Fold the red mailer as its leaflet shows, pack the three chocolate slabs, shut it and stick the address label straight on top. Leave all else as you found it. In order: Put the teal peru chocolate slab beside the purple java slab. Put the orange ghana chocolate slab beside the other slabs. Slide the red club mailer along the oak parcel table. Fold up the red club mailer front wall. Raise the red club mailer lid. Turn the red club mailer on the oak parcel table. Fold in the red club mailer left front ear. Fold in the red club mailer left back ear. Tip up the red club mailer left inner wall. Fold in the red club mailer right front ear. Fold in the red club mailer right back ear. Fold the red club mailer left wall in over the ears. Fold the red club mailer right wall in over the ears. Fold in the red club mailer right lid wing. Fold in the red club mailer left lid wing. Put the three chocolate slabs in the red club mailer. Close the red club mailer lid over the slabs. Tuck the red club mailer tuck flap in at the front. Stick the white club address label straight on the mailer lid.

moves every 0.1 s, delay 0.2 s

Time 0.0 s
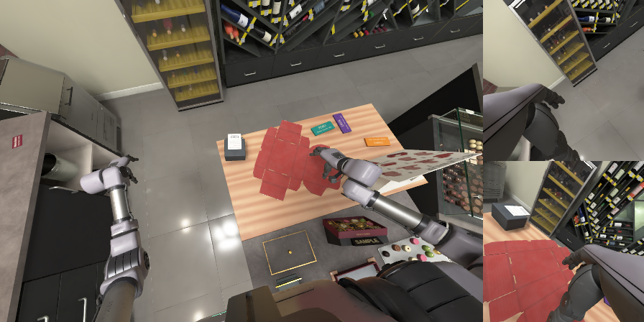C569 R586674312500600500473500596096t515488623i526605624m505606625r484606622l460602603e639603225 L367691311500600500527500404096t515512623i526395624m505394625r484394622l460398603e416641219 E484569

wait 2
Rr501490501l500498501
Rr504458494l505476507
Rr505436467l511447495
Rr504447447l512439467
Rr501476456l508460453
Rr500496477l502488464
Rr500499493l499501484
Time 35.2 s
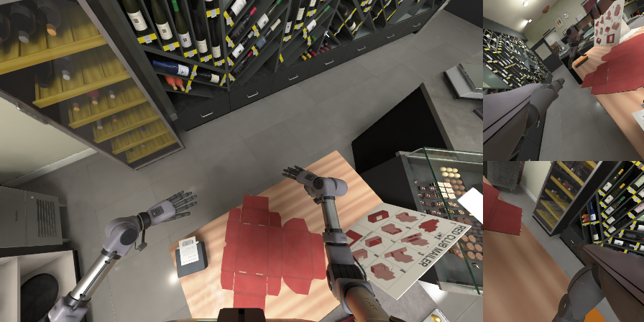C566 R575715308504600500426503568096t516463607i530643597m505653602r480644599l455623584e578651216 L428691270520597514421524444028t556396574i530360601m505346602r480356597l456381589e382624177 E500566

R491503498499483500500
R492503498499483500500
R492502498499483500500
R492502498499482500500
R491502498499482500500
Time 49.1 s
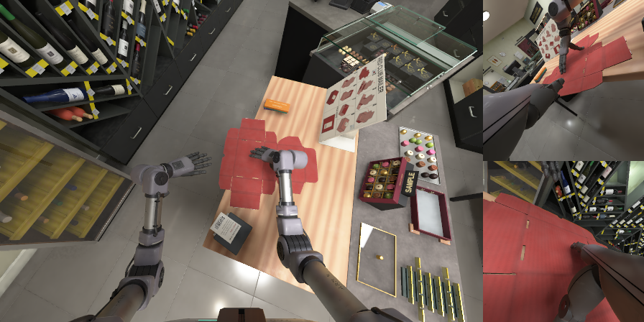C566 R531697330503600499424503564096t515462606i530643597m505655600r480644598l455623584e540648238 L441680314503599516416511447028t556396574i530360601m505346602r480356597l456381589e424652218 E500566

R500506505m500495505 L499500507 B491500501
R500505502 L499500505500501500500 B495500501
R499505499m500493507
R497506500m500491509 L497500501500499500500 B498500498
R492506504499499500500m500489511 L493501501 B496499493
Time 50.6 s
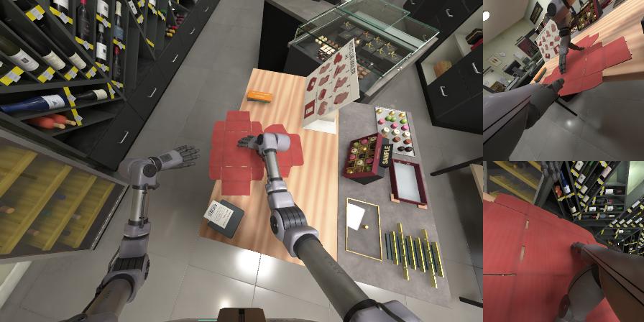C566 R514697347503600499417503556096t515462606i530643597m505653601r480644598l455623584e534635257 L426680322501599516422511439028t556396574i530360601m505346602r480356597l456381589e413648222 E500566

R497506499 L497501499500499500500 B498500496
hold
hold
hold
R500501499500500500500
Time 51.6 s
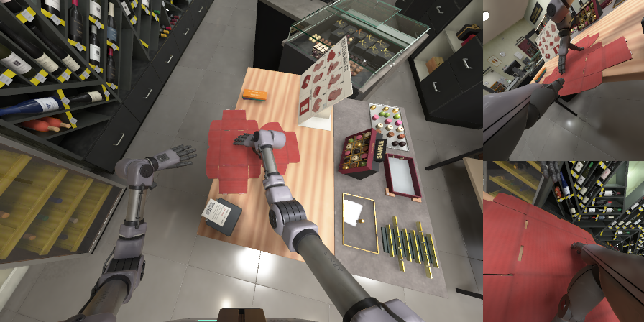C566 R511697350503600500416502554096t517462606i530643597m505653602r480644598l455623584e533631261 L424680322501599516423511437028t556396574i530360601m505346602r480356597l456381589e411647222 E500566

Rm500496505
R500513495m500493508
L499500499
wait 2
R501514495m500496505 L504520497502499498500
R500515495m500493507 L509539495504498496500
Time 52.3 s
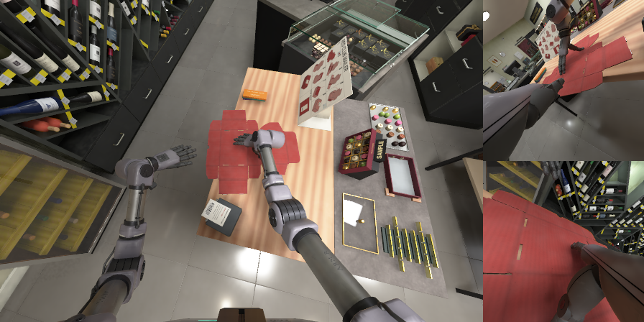C566 R511697350504600500416504554096t518461606i530643597m505656599r480644598l455623584e533630261 L424680322501599516423511437028t556396574i530360601m505346602r480356597l456381589e411647222 E500566

R501516494m500492508 L512549492504497495500
Rm500491509 L510548494504497494500
Rm500488513r500500499 L507549497506498493500
Rr500501499 L505547500508500492500
L508537503507500493500
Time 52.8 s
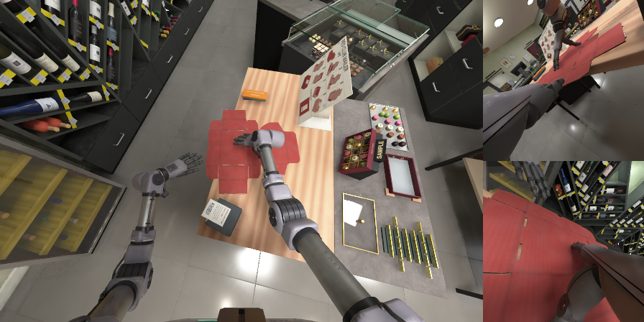C566 R511697350505600500416504554096t518461606i530643597m505656599r480644598l455623584e533630262 L429701321509597523427522435028t556396574i530359601m505346602r480356597l456381589e416650217 E500566

Rm500497504 L513525508505500495500
Rm500495506r500499501 L520513512
Rm500493508 L522504515
Rm500490511 L515500509
Rm500487514
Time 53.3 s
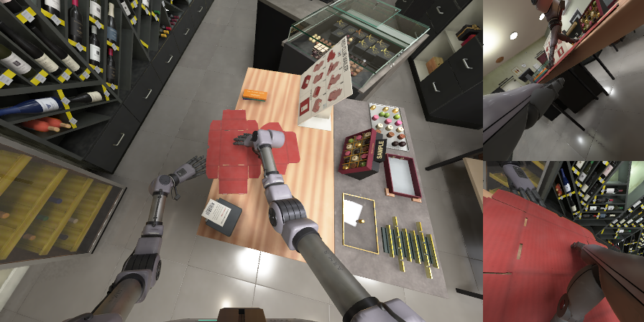C566 R511697350505600500416504554096t518461606i530643597m505656598r480645597l455623584e533630262 L437716326518593531430534438028t556396574i530359601m505346602r480356597l456381589e422651222 E500566

hold
hold
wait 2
L499501497
hold
L499501497
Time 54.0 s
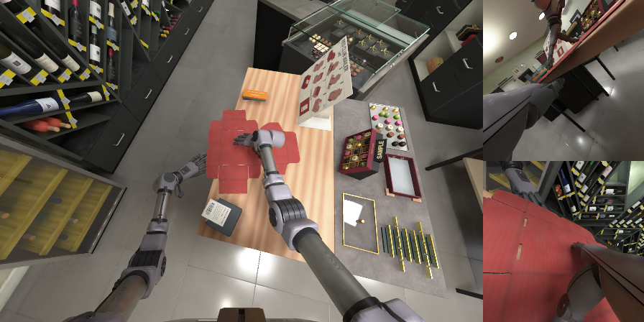C566 R511697351504600500416504554096t519461606i530643597m505655600r480644598l455623584e533630261 L439715327518593531430534438028t556396574i530359601m505346602r480356597l456381589e425651224 E500566

hold
hold
hold
L499487498
L499473499
L499467500498503500500
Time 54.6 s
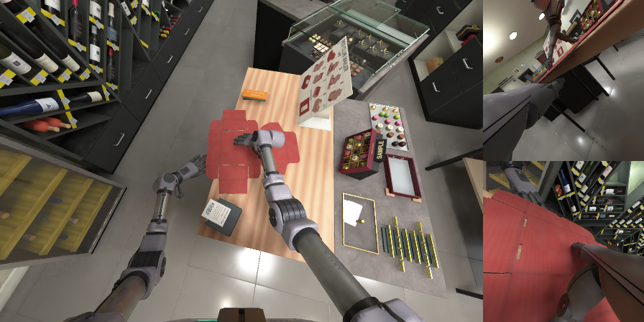C566 R511697351504600500416504554096t519461606i530643597m505655600r480644598l455623584e533630261 L439715327518593531430534438028t556396574i530360601m505346602r480356597l456381589e425651224 E500566

L502467502496506500500
L506465503493508502500m500498497
L509465502490508505500
L511466502488507509500i501496494m500498496
L513470502488505511500i501494492m500500499
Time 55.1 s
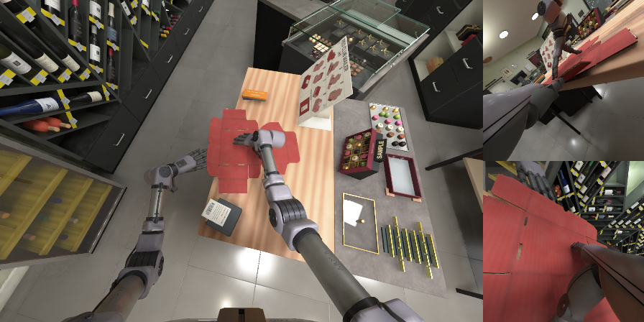C566 R511697351503600501416502555096t519461606i530643597m505656599r480644598l455623584e533630261 L440698327517596522423526442027t556396574i530361602m505348604r480356597l456381589e423651224 E500566

R501517493 L515473501488504512500t498500500i501493490m500497497
L516476501488503513500t499500500i501491488
L518478501489502513500i501490486m500496495
R500516493 L520480502489502513500i501489485
L524484502489502514500i501491486m500497496
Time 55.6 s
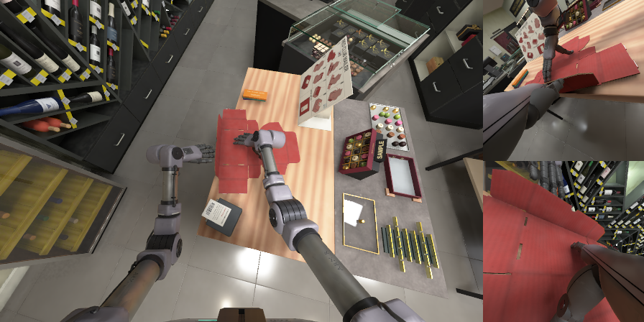C566 R511697351504600501416503555096t518461606i530643597m505655600r480644598l455623584e533631261 L445684328494600499417494445025t555396574i529364605m505348605r480356597l456381589e437648238 E500566

L525488502489502514500i501491488
R501516493 L524493502491502512500i501491488
L521498501493502510500i501495494m500498498
L515507499496502506500i500499500
L510513498i499504507
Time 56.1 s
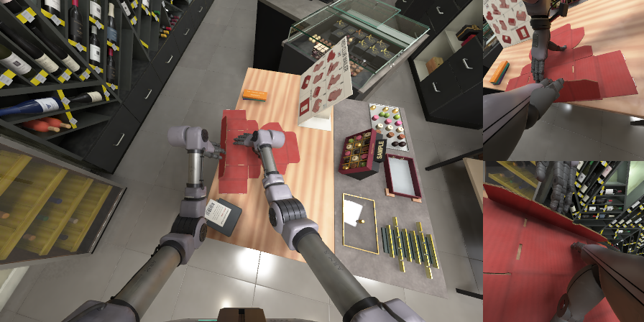C566 R511697351504600500416503555096t519461606i530643597m505655600r480644598l455623584e533630261 L455677329471594482421465450031t555396574i531352589m505349605r480356597l456380589e457641250 E500566

L506512498i499505509
Li499504506m500498497
R501516492 L504508496497501501500
hold
L504508496m500498496
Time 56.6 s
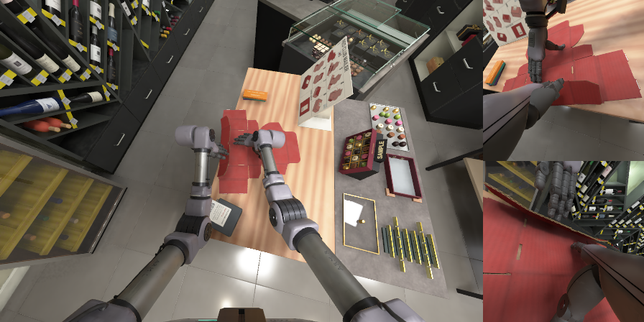C566 R511697351504600500416503555096t519461606i530643597m505655600r480644598l455623584e533630261 L458679330469593482421464450029t555396574i530357597m505348605r480356597l456380588e461639251 E500566

L504510496m500497495
L504512496
L504512496m500496495
L504512495m500495494
L504512495m500495494
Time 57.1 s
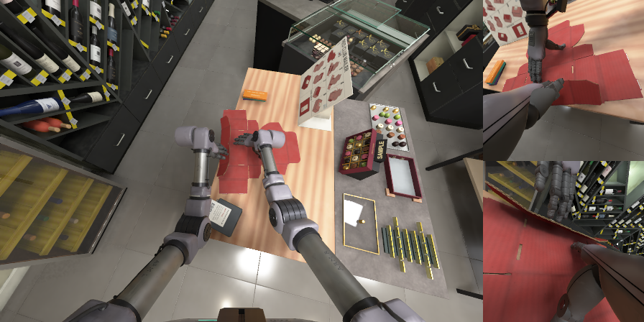C566 R511697351504600500416503555096t518461606i530643597m505655600r480644598l455623584e533630261 L458680330470594482421465449029t555396574i530357597m505347601r480356597l456380588e461639251 E500566

L504512495
L505512495m500500501
L505512496m500501502
L505513496m500501503
L505513495l500498497
